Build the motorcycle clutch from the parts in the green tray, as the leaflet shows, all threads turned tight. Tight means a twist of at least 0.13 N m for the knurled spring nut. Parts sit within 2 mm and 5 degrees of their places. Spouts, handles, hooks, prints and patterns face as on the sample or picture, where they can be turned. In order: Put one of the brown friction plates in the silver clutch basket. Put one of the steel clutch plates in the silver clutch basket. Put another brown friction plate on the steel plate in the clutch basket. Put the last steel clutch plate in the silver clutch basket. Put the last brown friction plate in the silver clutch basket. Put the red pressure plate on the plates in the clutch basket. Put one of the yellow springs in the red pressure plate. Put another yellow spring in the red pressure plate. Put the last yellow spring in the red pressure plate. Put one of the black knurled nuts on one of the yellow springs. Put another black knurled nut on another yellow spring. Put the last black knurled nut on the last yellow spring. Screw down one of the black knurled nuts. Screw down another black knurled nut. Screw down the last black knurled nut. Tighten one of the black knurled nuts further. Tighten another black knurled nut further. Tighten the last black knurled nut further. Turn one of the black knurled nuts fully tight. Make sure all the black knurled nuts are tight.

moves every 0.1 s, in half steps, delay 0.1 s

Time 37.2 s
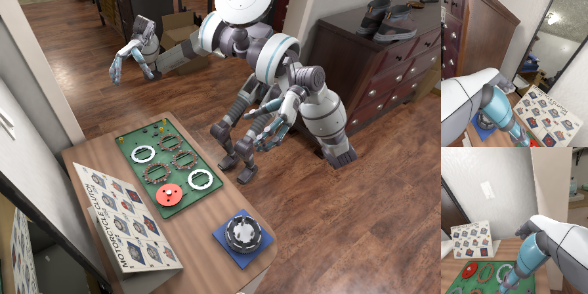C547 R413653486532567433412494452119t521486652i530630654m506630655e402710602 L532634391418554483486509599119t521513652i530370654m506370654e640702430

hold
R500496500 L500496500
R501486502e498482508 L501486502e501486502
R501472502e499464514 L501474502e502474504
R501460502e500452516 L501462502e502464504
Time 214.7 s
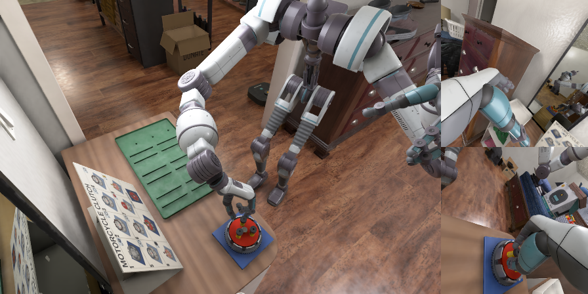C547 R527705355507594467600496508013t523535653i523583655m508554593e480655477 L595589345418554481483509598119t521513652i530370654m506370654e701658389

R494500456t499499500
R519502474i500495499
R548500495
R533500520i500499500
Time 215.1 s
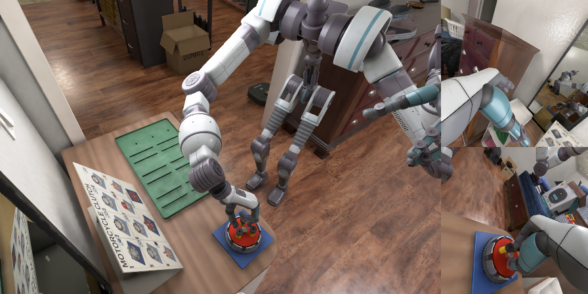C547 R530705348507594467600496508013t522534653i523581655m508554593e485652469 L595589345418554481483509598119t521513652i530370654m506370654e701658389

R500500535
R496500543
R506500541
R483500528t503506499e477500525
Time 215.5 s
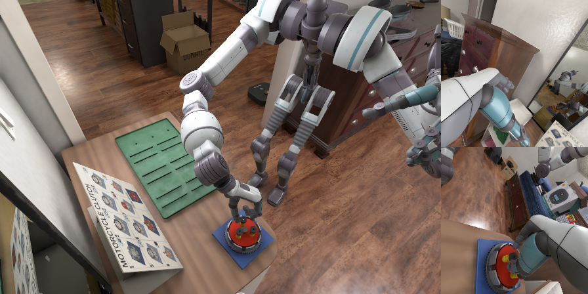C547 R532705355506594466600496508019t519529654i523582655m508554593e482655474 L595589345418554481483509598119t521513652i530370654m506370654e700658389

R454500509t503507499
R467500483t501503500
R500502465t499500500
R505502456t499499500
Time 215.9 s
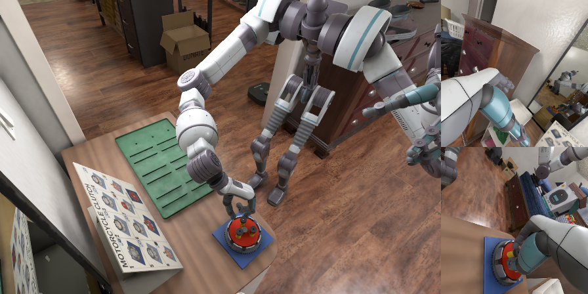C547 R527705355507594467600496508013t522535653i523583655m508554593e479654477 L595589345418554481483509598119t521513652i530370654m506370654e701658389

R494502456
R517502472
R546500494i500496499
R535500518
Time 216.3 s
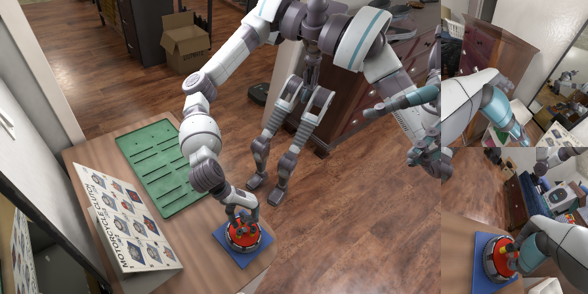C547 R530706348507594467600496508013t521534653i523582655m508554593e485653469 L595589345418554481483509598119t521513652i530370654m506370654e701658389

R503498535i499500500e473504532
R495500544
R505500542i500501500
R483502528t504506500
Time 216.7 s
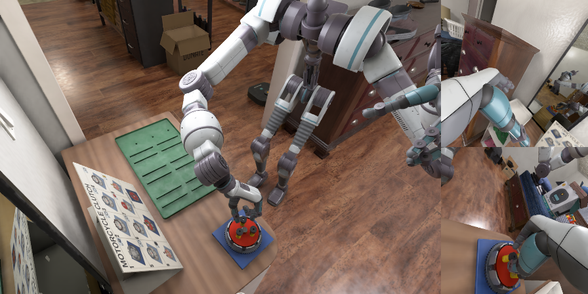C547 R532705355506594466600497508018t519529654i523582655m508554593e482654474 L595589345418554481483509598119t521513652i530370654m506370654e700658389

R454500506t503507499
R467500483t501503500
R500502465t499500500
R505500456
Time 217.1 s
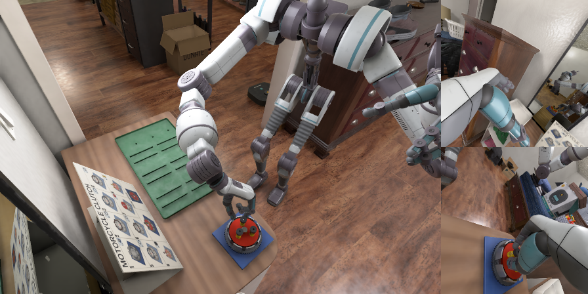C547 R527705355507594467600496508013t522535653i523583655m508554593e480655477 L595589345418554481483509598119t521513652i530370654m506370654e701658389

R494500456t499499500
R519502474i500496500
R548502495i500495500e508500491
R535500518i500498500
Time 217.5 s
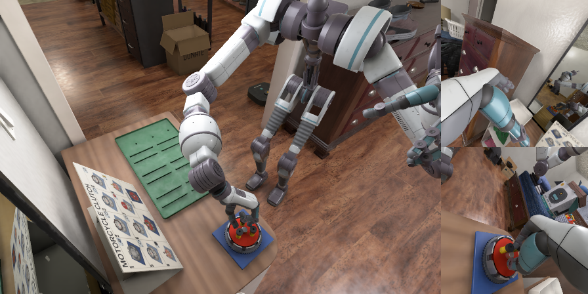C547 R530706348507594467600496508013t521534653i523582655m508554593e486653469 L595589345418554481483509598119t521513652i530370654m506370654e701658389

R500496535
R495498544i500501500
R505500542
R483502528t504505499
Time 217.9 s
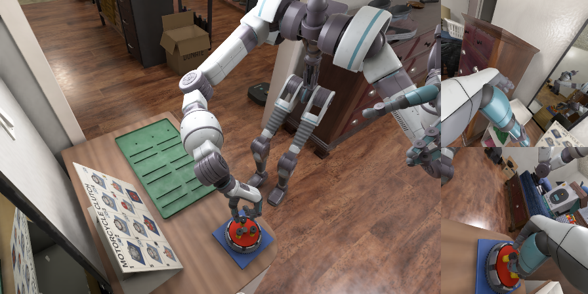C547 R532705355506594466600497508018t519529654i523581655m508554593e482654474 L595589345418554481483509598119t521513652i530370654m506370654e700658389

R455500508t503507499
R468500481t501503500
R500502465t499500500
R505500456
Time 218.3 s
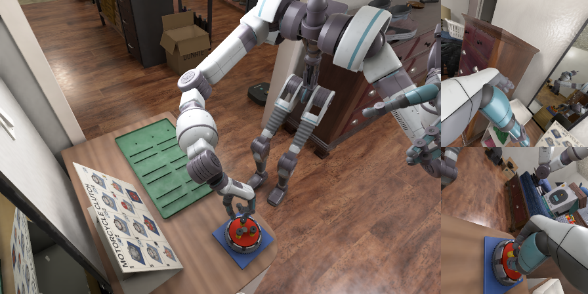C547 R527706355507594467600496508013t523535653i523583655m508554593e480655477 L595589345418554481483509598119t521513652i530370654m506370654e701658389

R494500456
R519502474i500495499e517488475
R548502495
R533498520i500499499
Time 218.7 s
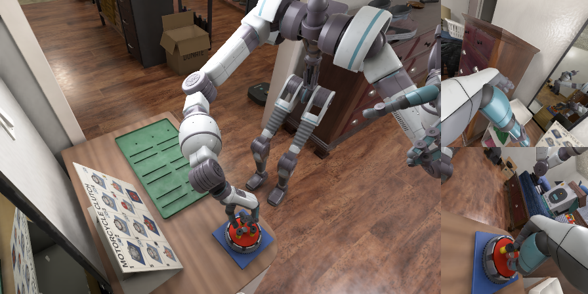C547 R530706348507594467600496508013t521534653i523582655m508554593e485653469 L595589345418554481483509598119t521513652i530370654m506370654e701658389

R500498535
R496498543
R506500541t503504500
R483500528t504506499
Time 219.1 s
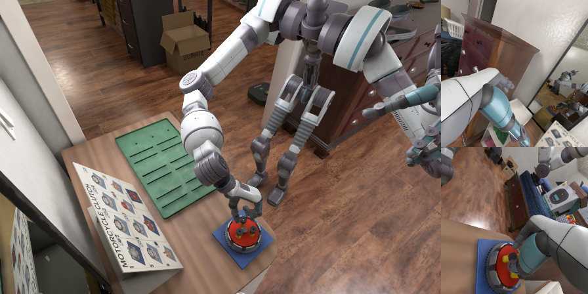C547 R532705355506594466600497508019t519529654i523581654m508554593e482655474 L595589345418554481483509598119t521513652i530370654m506370654e700658389

R455500508t503507499
R467500483t501503500
R500502465t499500500
R505500456t499499500e524482459
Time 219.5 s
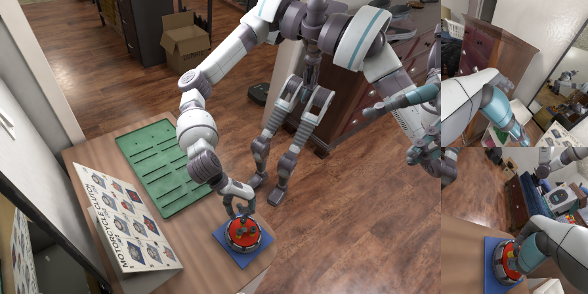C547 R527706355507594467600496508013t522535653i524583654m508554593e480655477 L595589345418554481483509598119t521513652i530370654m506370654e701658389

R488500457i499498500
R485500472i499496500
Ri500495500
hold
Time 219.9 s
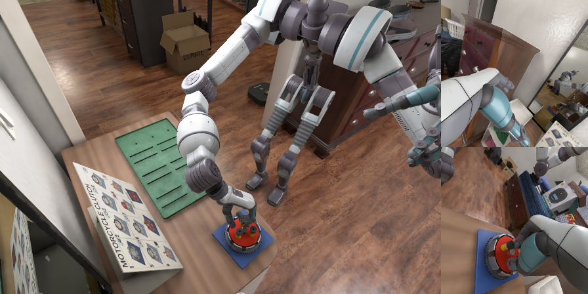C547 R526706348507594467600496508014t522534653i523584655m508554593e485652469 L595589345418554481483509598119t521513652i530370654m506370654e701658389

Ri500495499
R504500501
R531502502
R555500505i500495499
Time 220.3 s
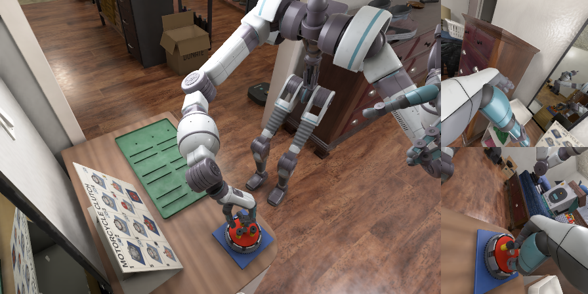C547 R527705348506594467600496508013t522535653i523582655m508554593e485652469 L595589345418554481483509598119t521513652i530370654m506370654e701658389

R536500520i500499500
R501498534i500502500
R495500544
R507500542t504503500
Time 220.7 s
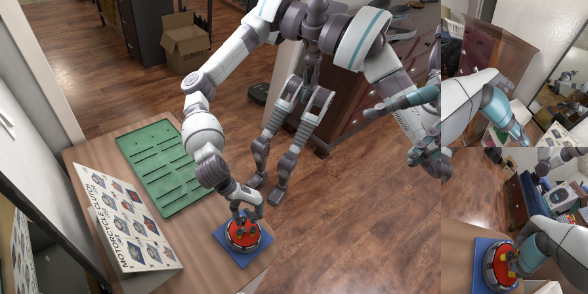C547 R532705352506594466600497508017t517530653i523580654m508554593e483654472 L595589345418554481483509598119t521513652i530370654m506370654e701658389

R501500520t505506499e486500515
R486500495t504508499
R484502479t502507499
R491506478t500503500
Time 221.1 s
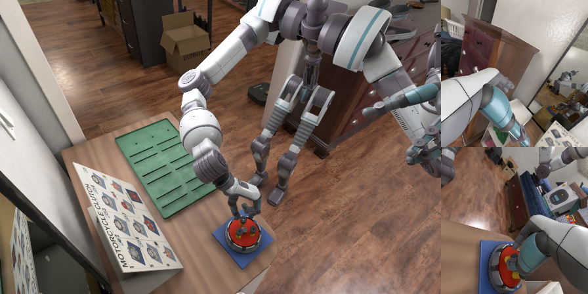C547 R531705355506594466600496508013t523534653i523581654m508554593e480655476 L595589345418554481483509598119t521513652i530370654m506370654e700658389

Rt499501500
R498502496t498500500
Rt498499500
hold
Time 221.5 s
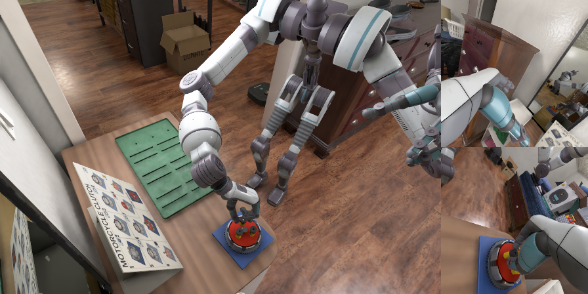C547 R530706353506594467600496508012t522536653i523581654m508554593e482654473 L595589345418554481483509598119t521513652i530370654m506370654e701658389

Rt499499500
R500500500t500499500
R500498500t500499500
R500484500503504500500
R501472499504510498500
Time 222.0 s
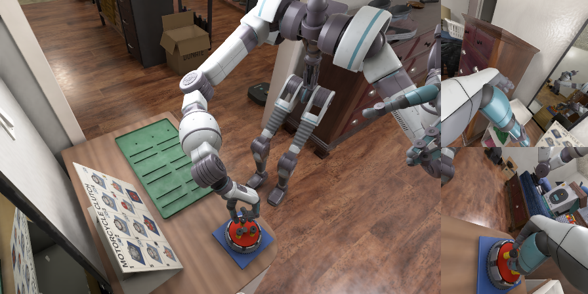C547 R530706353506594467600496508013t521534653i523581654m508554593e482654473 L595589345418554481483509598119t521513652i530370654m506370654e701658389

R501468496508520497500
R498474493513530495500
R495480485513534495500
R493488478513536495500e498486493
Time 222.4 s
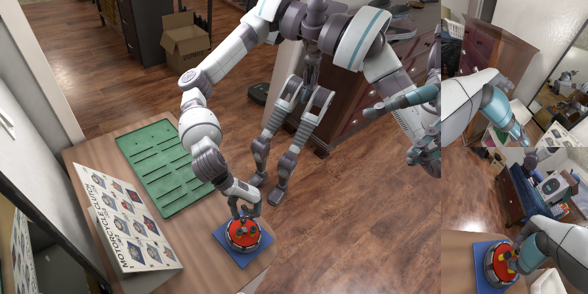C547 R530700352503596473599494490013t521534653i523581654m508554593e481652474 L595589345418554481483509598119t521513652i530370654m506370654e701658389

R493496475515536495500e502484489
R493498475515534495500e504488487
R492500473513534495500e505492488
R490498472513534495500e505490488
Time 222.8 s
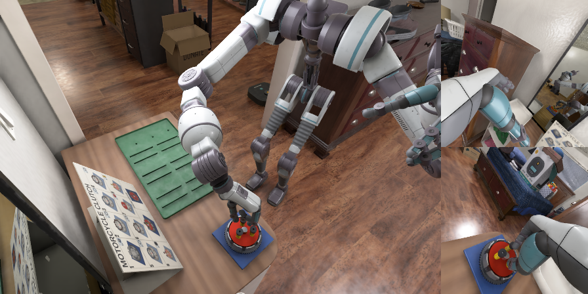C547 R528699347501599484593493464013t521534653i523581654m508554593e481649471 L595589345418554481483509598119t521513652i530370654m506370654e701658389

R492498473513534495500
R492506476514534497500
R492512479513534495500
R495520485513532495500
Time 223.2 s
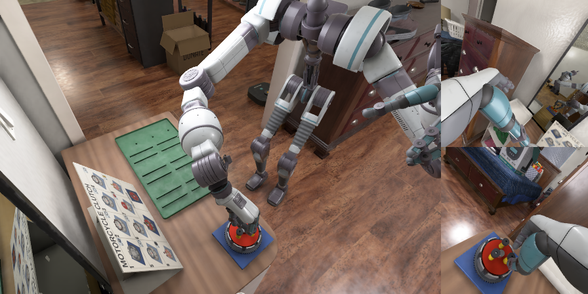C547 R526699342502600494581495441013t521534653i523581654m508554593e483647468 L595589345418554481483509598119t521513652i530370654m506370654e701658389

R497528492507520498500
R500524497501508499500
R499518501500502500500
hold
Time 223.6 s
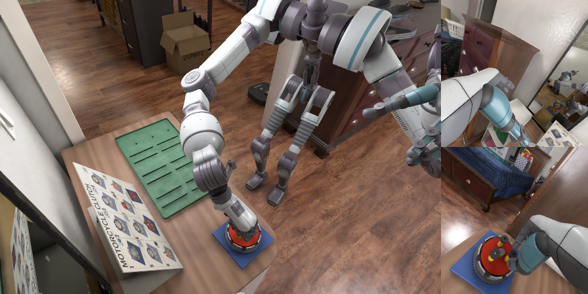C547 R526705340503600498572496431013t521534653i523581654m508554593e485649467 L595589345418554481483509598119t521513652i530370654m506370654e701658389

hold
hold
R506500511
R509500522
R503500530e477502525
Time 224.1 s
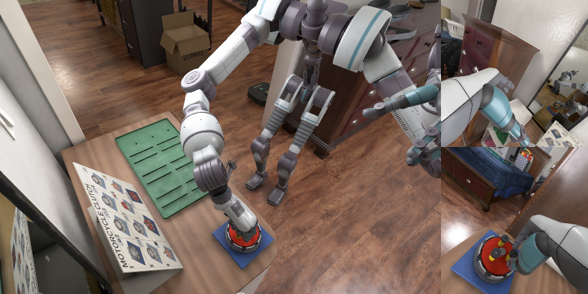C547 R527705342503600498572497431013t521534653i523581654m508554593e483650469 L595589345418554481483509598119t521513652i530370654m506370654e701658389

R494500527
R489500500
R486500471
R473500464
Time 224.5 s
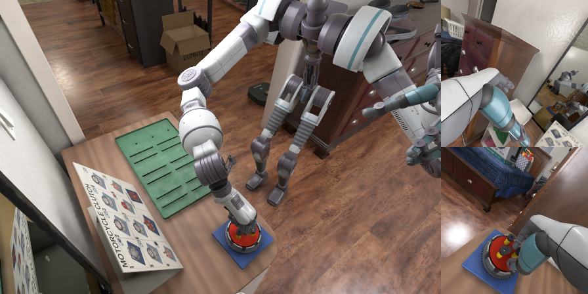C547 R526705345503600498573496431014t521534653i524583655m508554593e483649470 L595589346418554481483509598119t521513652i530370654m506370654e701658389

R463502472i499498500
R490502466
R525500461i500496500
R539498487i500499500e514496488
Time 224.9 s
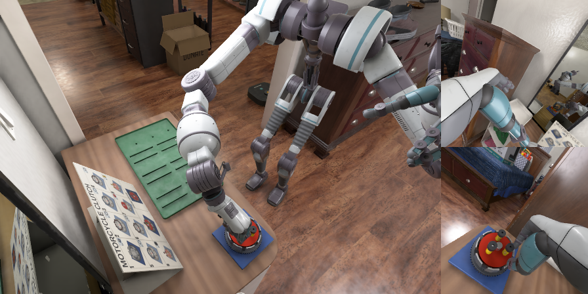C547 R521705338503600498572497431014t521534653i523583655m508554593e486648466 L595589345418554481483509598119t521513652i530370654m506370654e701658389

R529500521e481504521
R528500531e476508526
R534500528e488510519
R510498534t505506500e479510529
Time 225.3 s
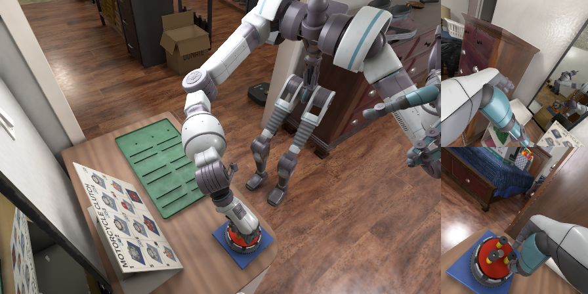C547 R529705340502600498572497431019t519529654i523582655m508554593e485649467 L594589345418554481483509598119t521513652i530370654m506370654e700658389

R478500539t503507499e466508540
R464504513t501503500
R472500477t499500500
R470498467
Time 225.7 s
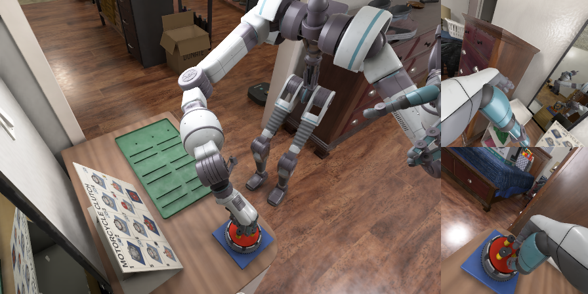C547 R526705345503600498572497431012t523535653i523582655m508554593e481650471 L595589345418554481483509598119t521513652i530370654m506370654e701658389

R465500473t499499500
R492502468i500496499
R527500462i500496499
R538500489
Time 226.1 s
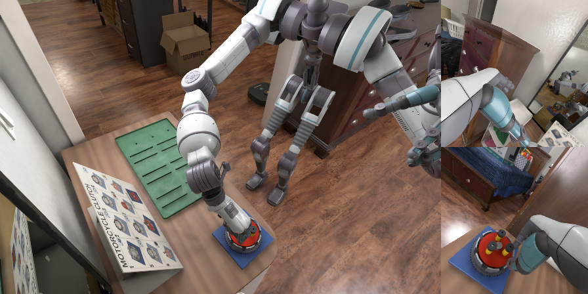C547 R521705338503600498572497431013t522534653i523583655m508554593e486648466 L595589345418554481483509598119t521513652i530370654m506370654e701658389

R529500521i500499500e482504519
R528502531i500501500e477506525
R534500525t504503500
R510500534t505506499
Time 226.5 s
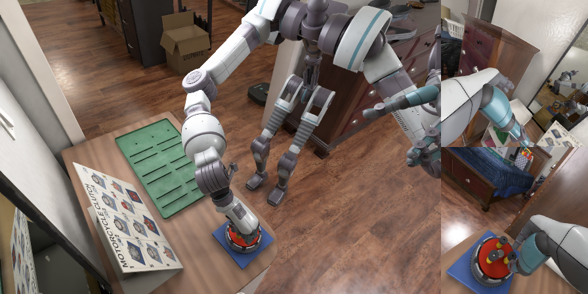C547 R528705339502600498572497431018t518530654i523582655m508554593e486648466 L595589345418554481483509598119t521513652i530370654m506370654e700658389

R478500539
R464502513t501503499
R472500480t499500500i500499500
R472500469
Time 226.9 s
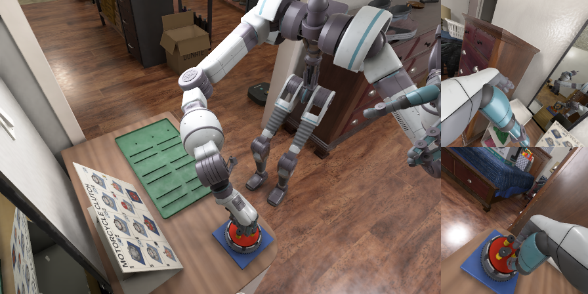C547 R526705345503600498572497431013t523535653i523583655m508554593e481650471 L595589345418554481483509598119t521513652i530370654m506370654e701658389

R465502473
R493502466i500495499
R525500461t500499500i500495499e532486462
R538498489i500498500e511494485
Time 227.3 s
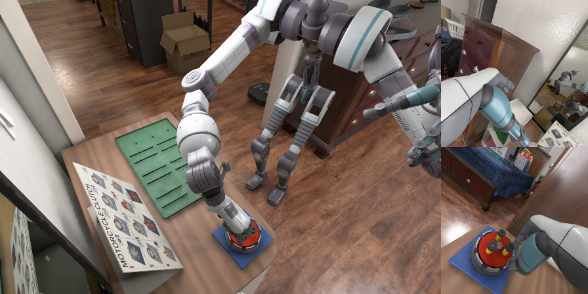C547 R521705338503600498572496431013t522535653i523583655m508554593e486648466 L595589345418554481483509598119t521513652i530370654m506370654e701658389

R528500523i500500501e482506519
R528500531i500501500
R534500525t504504500
R510500534
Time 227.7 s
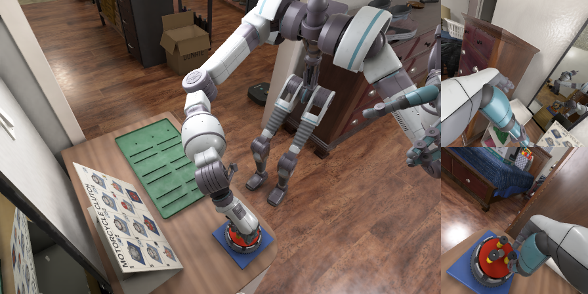C547 R528705340503600498572497431018t519529654i523582655m508554593e485649467 L594589345418554481483509598119t521513652i530370654m506370654e700658389

R478500539t503507499
R464500513t501502500
R474500478t499500500
R472500469
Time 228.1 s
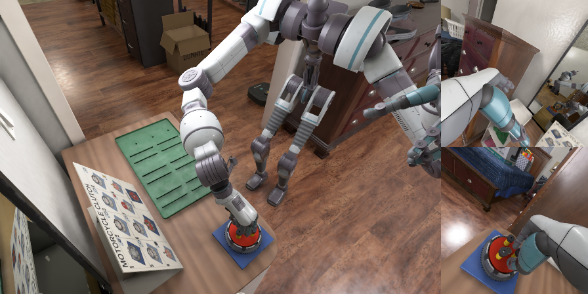C547 R526705345503600498572497431013t523535653i523583655m508554593e481650471 L595589345418554481483509598119t521513652i530370654m506370654e701658389

R465502473t499499500
R492502468i500495500e520484472
R525500461
R538498489i500498500
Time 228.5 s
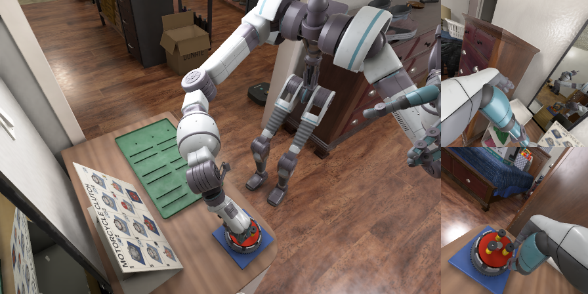C547 R521706338503600498572496431014t521534653i523583655m508554593e486648466 L595589345418554481483509598119t521513652i530370654m506370654e701658389

R528500523i499500500
R528500531i500501500
R534500525t504503500
R510500534t504506500
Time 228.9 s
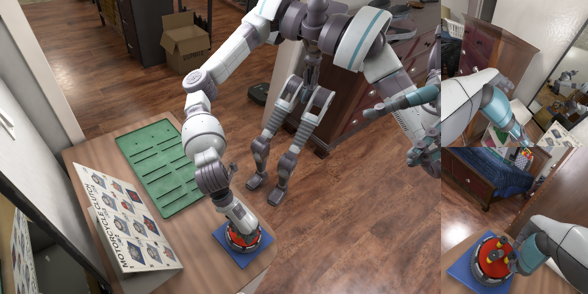C547 R528705339502600498572497431018t518530654i523582655m508554593e486648466 L595589345418554481483509598119t521514652i530370654m506370654e700658389

R478502539t503507499e463504540
R464502513t501503500
R472500480t499500500
R472498469t499499500
